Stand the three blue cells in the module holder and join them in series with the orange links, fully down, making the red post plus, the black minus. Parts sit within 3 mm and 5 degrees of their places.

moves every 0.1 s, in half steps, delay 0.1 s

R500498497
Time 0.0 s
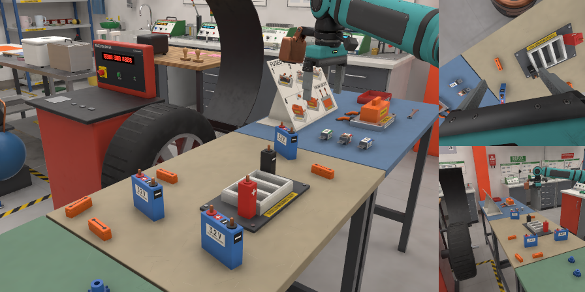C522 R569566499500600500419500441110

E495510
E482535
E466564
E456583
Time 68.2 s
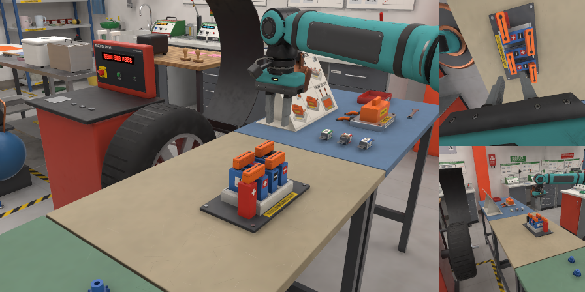C522 R538580482500600500421500561032

hold
hold
hold
hold
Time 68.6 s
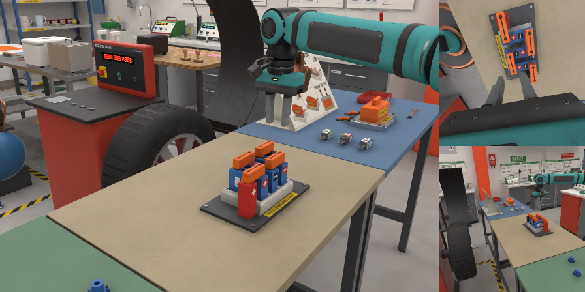C522 R538580482500600500421500561032

done
